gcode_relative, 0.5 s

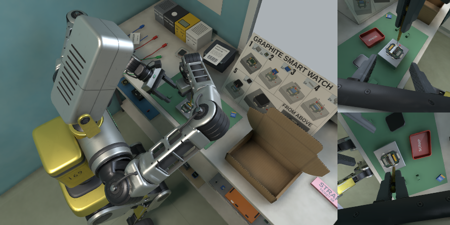R 436 21 129, 0 0 -100, 100 -5 0, 8. L 385 96 104, 47 -63 -62, -80 -59 0, 70. Base. Camera 90 -458 1017, 22 45 -86, 85 -52 -5

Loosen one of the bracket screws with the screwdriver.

T1 G91 G1 X-0.8 Y0.2 Z-4.6 A0.0 B0.0 C0.0 S0.0
